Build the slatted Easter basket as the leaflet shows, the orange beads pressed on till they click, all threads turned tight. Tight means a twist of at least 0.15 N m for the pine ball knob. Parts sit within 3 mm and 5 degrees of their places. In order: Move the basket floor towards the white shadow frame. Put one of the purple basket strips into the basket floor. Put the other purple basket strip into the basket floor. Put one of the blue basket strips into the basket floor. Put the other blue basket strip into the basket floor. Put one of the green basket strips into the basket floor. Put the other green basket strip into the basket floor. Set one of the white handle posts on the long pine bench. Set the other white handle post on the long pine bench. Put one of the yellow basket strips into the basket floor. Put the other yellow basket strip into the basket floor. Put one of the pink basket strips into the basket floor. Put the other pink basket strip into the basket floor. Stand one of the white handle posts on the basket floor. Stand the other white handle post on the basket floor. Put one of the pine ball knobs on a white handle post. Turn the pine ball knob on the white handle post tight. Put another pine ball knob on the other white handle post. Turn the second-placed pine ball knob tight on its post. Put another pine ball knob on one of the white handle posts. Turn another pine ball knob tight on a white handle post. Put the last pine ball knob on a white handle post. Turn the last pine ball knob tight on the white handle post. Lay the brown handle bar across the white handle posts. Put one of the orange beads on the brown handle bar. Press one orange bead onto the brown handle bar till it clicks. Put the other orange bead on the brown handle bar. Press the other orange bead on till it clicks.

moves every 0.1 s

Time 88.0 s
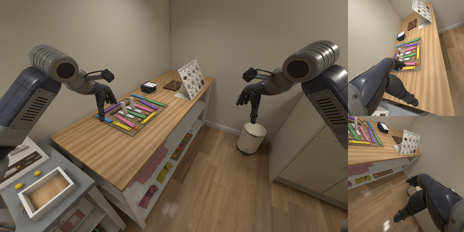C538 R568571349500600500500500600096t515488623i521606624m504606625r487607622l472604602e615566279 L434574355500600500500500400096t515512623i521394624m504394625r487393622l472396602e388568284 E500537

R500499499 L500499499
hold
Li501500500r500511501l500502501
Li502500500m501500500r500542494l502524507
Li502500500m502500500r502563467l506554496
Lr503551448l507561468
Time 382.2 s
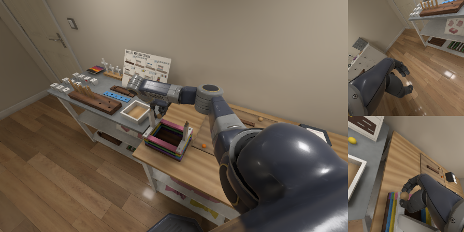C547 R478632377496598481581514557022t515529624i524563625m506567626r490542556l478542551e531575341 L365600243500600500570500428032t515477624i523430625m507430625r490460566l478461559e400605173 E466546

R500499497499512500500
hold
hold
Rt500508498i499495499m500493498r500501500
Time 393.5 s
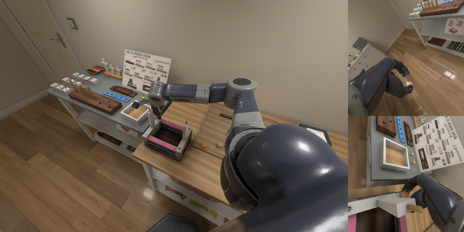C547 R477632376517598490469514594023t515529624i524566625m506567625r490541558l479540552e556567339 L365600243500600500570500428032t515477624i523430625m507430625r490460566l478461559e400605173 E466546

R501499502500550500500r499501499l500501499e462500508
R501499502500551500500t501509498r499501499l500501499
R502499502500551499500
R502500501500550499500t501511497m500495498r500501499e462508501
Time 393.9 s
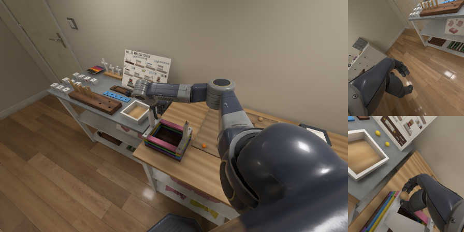C547 R477632376506598481543515589023t514529624i523565625m506566625r490542557l478541551e541569342 L365600243500600500570500428032t515477624i523430625m507430625r490460566l478461559e400605173 E466546

R502500501500550500500i500495499
R502499500500546500500e469505498
R502500500500529499500t503511497
Rm500494498
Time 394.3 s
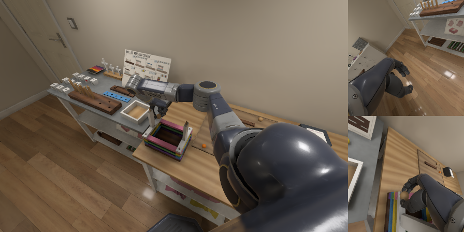C547 R478633377496598481583514554022t513529624i524565625m506567625r490543556l478541551e529571341 L365600243500600500570500428032t515477624i523430625m507430625r490460566l478461559e400605173 E466546

Rt503507499i499497499m500496499
hold
Rt503506499m500497499
Rt501502500i500499500m500499500
Rt500500499i500501500m500501500
R501500499500499501500t500498500i500502500m500502500
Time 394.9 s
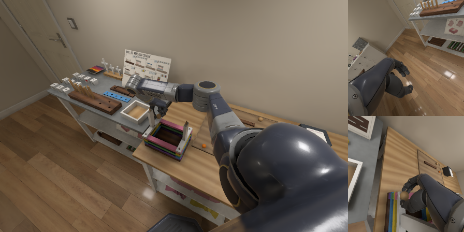C547 R477633377496598481583514554024t513528624i524566625m506568626r490543556l478541551e529571341 L365600243500600500570500428032t515477624i523430625m507430625r490460566l478461559e400605173 E466546

R501500499500496501500t500498500i500503500m500503500
R501500498500478500500t500498500
R500500498500458500500m500501500e525494502
R500499498500449500500t501499500i500501500m500499500r500498502l500499502
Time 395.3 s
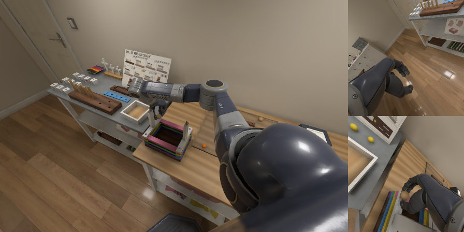C547 R478633376504598480552515584029t513526624i524569625m506570626r490543556l478541551e535570342 L365600243500600500570500428032t515477624i523430625m507430625r490460566l478461559e400605173 E466546

R501499498501448501500r500499504l500498505e535491500
R501499497500448501500l500499504
R500499497500447501500t501499500r500499506e537495495
R500499498500447501500l501499503
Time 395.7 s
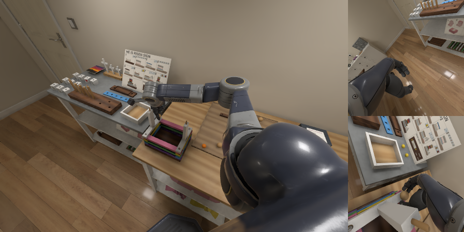C547 R477632376517598489475515596030t514525624i524569625m506569626r490541562l478540555e551567341 L365600243500600500570500428032t515477624i523430625m507430625r490460566l478461559e400605173 E466546

R501500497500448501500r500499505e534501491
R501500497500451501500r500500502l501499503
R501499498500454501500r500500501e521496493
R501499499498457501500
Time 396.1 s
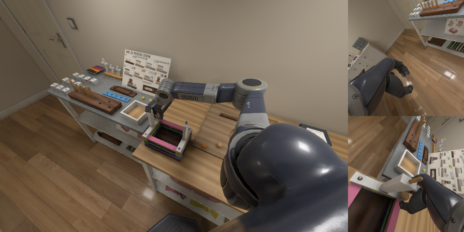C547 R478633375519598503418515555030t515524624i524569625m506570626r490540565l479539558e563567337 L365600243500600500570500428032t515477624i523430625m507430625r490460566l478461559e400605173 E466546

R502499500496460501500
R502500500495461501500m500499499
R502500501492461501500
R501500501488460500500l500500501e471511508
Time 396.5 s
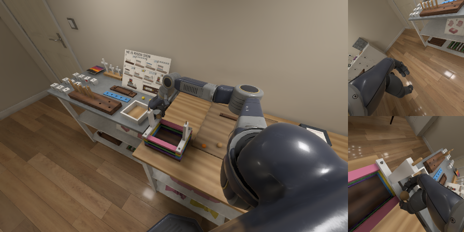C547 R478633376516599502401516498031t515524624i524570626m506569625r490540565l479539559e562572337 L365600243500600500570500428032t515477624i523430625m507430625r490460566l478461559e400605173 E466546

R500499500489467500500
R500499498495483501500
R501499497499495500500i500496499
Rt500501500i500496499
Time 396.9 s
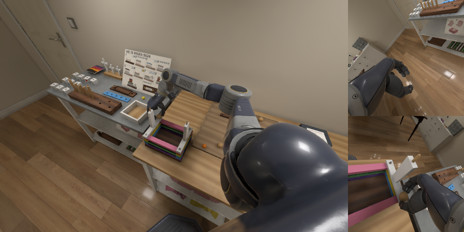C547 R478632376516599499405515474031t515524624i524570625m506569625r490540565l479539559e554574339 L365600243500600500570500428032t515477624i523430625m507430625r490460566l478461559e400605173 E466546

hold
Ri500499500r500500501
R501500501500500500500i500501500
R500500500
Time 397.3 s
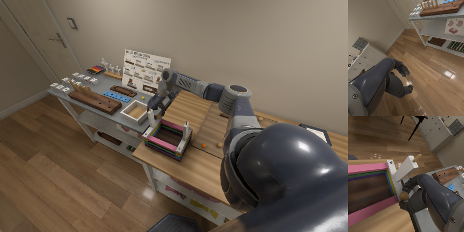C547 R478633376516599499405515474029t515525624i524568625m506569625r490540566l479539560e554574339 L365600243500600500570500428032t515477624i523430625m507430625r490460566l478461559e400605173 E466546

hold
hold
hold
hold
R501499499t500503500i500498500m500498500
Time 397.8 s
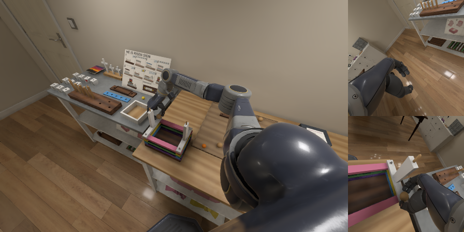C547 R478633376516599499405515474030t515524624i524569625m506569625r490540566l479539560e554574339 L365600243500600500570500428032t515477624i523430625m507430625r490460566l478461559e400605173 E466546

R502499499t500505500i500496500m500496500
Rt500502500
Rt500499500i500496500m500501500
Ri500496500
Ri500498500
Rt501506499i499499500m500497500r500500499
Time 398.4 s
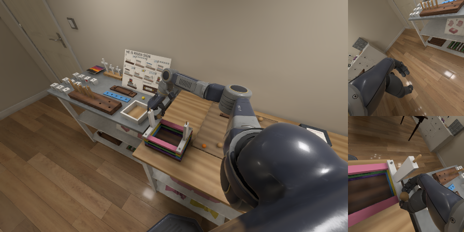C547 R478632376516599499405515474027t515525625i524564625m506568625r490540566l479539560e554574339 L365600243500600500570500428032t515477624i523430625m507430625r490460566l478461559e400605173 E466546

R501499500501503500500t501509498i499498499m500496499r500500497l501500498
R501499499504511500500l501500497
R501499499507520500500t501508498i500497499m500496499r500500497e520494495
R501499499508524501500t501509498i499496499m500495499r500500497l501500497
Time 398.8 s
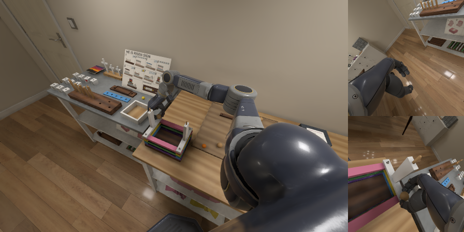C547 R478633376516599501402516491024t515527624i524565625m506567625r490540563l479539557e559573338 L365600243500600500570500428032t515477624i523430625m507430625r490460566l478461559e400605173 E466546

R501499499508525501500t501510498i499495499m500494498r500500497
R501499498508526500500r500500497l500500498
R500499499507524500500r500500497l500500498e508483499
R500499499504515500500l500501498
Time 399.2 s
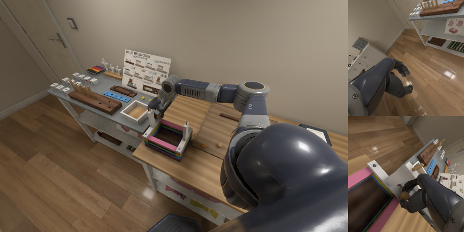C547 R478632376517598507405515529023t515528624i524564625m507567625r490540560l479539554e565568336 L365600243500600500570500428032t515477624i523430625m507430625r490460566l478461559e400605173 E466546

Rr500501498l500501498
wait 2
Rr499501498l500501499
hold
R502499498
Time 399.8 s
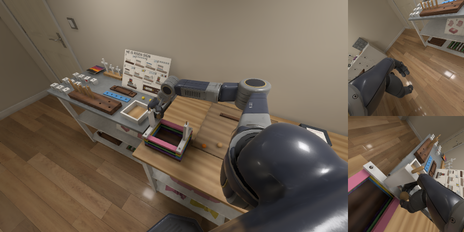C547 R478632375518598507407514533023t515528624i524564625m507567625r490541557l479541552e565566336 L365600243500600500570500428032t515477624i523430625m507430625r490460566l478461559e400605173 E466546

Rr500502499l500501499
Rt502510497m499493497
hold
hold
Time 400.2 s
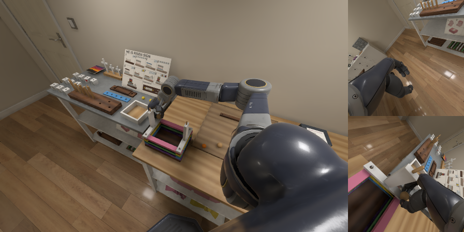C547 R478632375518598507407514533022t515529624i524564625m506567625r490543556l478542551e566566336 L365600243500600500570500428032t515477624i523430625m507430625r490460566l478461559e400605173 E466546

Rt502511497i499494498m500492497
R501499499500502501500t502519494i499490496m500488495r500500501l500500501
R501498499500512501500t504530488i498484494m500483492
R500498500500523500500t504529489i498486495m499484493
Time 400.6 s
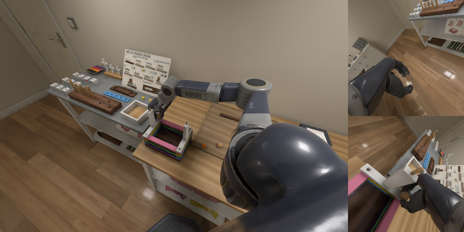C547 R478632375518598504412514545021t514530624i524563624m507567625r490543557l478542551e566566336 L365600243500600500570500428032t515477624i523430625m507430625r490460566l478461559e400605173 E466546

R500498500500528500500t503524492i498489497m499486495r500500499
R500498500501528500500t504527490i498488496m499484494l501500499e488491505
R500499500501528499500t503522493i498490497m500486495
R500499500500529500500
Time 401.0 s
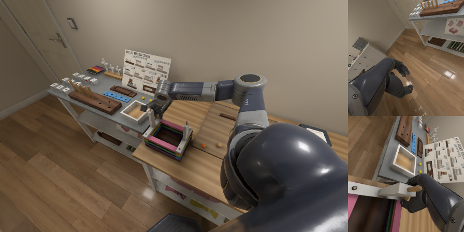C547 R478633375519598497438514577021t513530624i524563625m506567625r490543556l478542551e561563338 L365600243500600500570500428032t515477624i523430625m507430625r490460566l478461559e400605173 E466546

R500498500500529500500t505523492m499485494
R500499500500529500500t506527490i497488496m499483493e480497506
R501499500500529500500t507530488i497486495m499482492
R501498500500526500500t507532487m500481492
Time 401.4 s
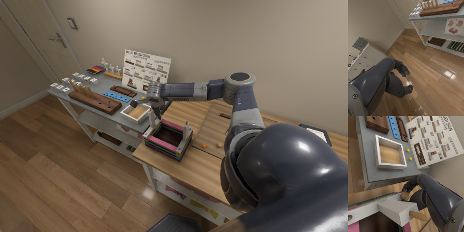C547 R478633376515598489476514596020t512530624i524563625m506567625r490543556l478542551e554563340 L365600243500600500570500428032t515477624i523430625m507430625r490460566l478461559e400605173 E466546

R500498499500516500500
Rt508531487
hold
R501499498500501500500
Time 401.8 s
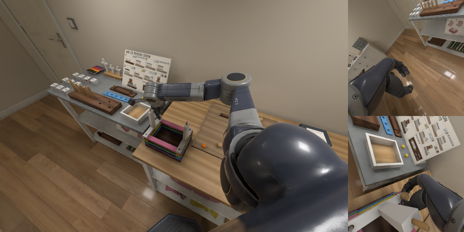C547 R478633376514598488485514598020t512530624i524562625m507567625r490543556l478542551e551563341 L365600243500600500570500428032t515477624i523430625m507430625r490460566l478461559e400605173 E466546

hold
Rt510532487m498480491
R501499499500502499500
R501499499500514500500
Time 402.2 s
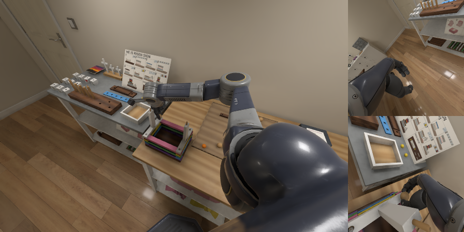C547 R478633376514598488489514598020t513530624i524562625m507567625r490543556l478542551e551563341 L365600243500600500570500428032t515477624i523430625m507430625r490460566l478461559e400605173 E466546

R501499499500524500500e482499503
R500499499500518500500
Rt511531487
hold
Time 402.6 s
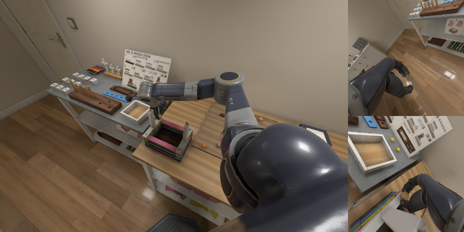C547 R478632376511598485510514599020t514530624i524563625m506567625r490543556l478542551e546563342 L365600243500600500570500428032t515477624i523430625m507430625r490460566l478461559e400605173 E466546

hold
R501499499500514500500
R501499500500525500500
R501499499500519499500
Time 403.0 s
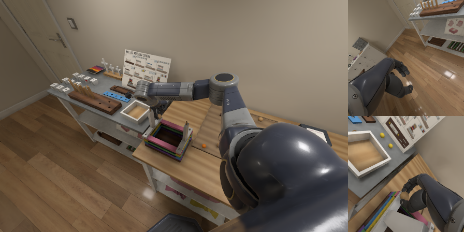C547 R478632376508598483531514594020t515530624i524563625m506567625r490543556l478542551e542564342 L365600243500600500570500428032t515477624i523430625m507430625r490460566l478461559e400605173 E466546

hold
hold
hold
R501499499500514500500
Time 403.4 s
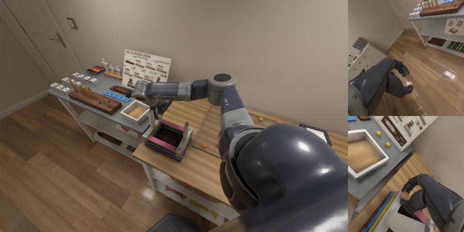C547 R478632376508598482536514592020t515530624i524563625m506567625r490543556l478542551e541565342 L365600243500600500570500428032t515477624i523430625m507430625r490460566l478461559e400605173 E466546

R501499500500525500500e482503500
R500499499500519500500
R500499499
hold
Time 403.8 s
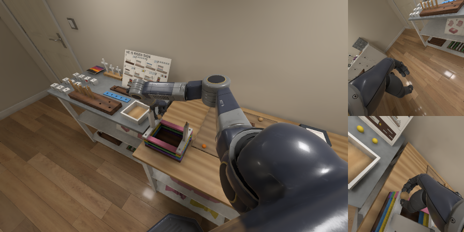C547 R478633376504598481555514583020t514530624i524563625m506567625r490543556l478542551e536566342 L365600243500600500570500428032t515477624i523430625m507430625r490460566l478461559e401605173 E466546

hold
R501499499500514500500
R501499500500526500500
R501499499500519500500
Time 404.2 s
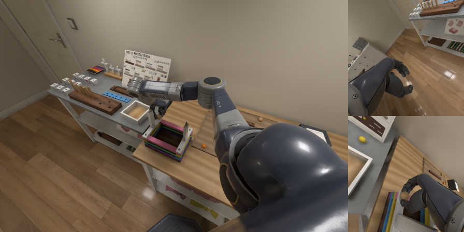C547 R477633376499598481571514569020t513530624i524562625m506567625r490543556l478542551e533568342 L365600243500600500570500428032t515477624i523430625m507430625r490460566l478461559e400605173 E466546

R501499499500507500500
hold
hold
R501499499500514500500e488499500
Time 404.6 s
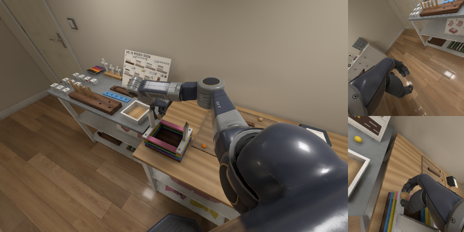C547 R478633376498598481575514565020t513530624i524562625m506567625r490543556l478542551e532568342 L365600243500600500570500428032t515477624i523430625m507430625r490460566l478461559e400605173 E466546

R501499499500526500500
R501499499499519500500t512532486m499480490
R501499499499507500500
hold
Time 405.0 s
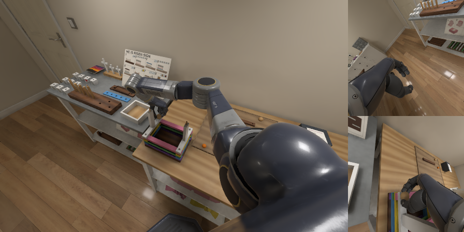C547 R478632376494598481587514548020t512530624i524562625m506567625r490543556l478542551e528568341 L365600243500600500570500428032t515477624i523430625m507430625r490460566l478461559e400605173 E466546

hold
R501498499500520500500
R502498499500537500500t514532486
R501499499499527500500
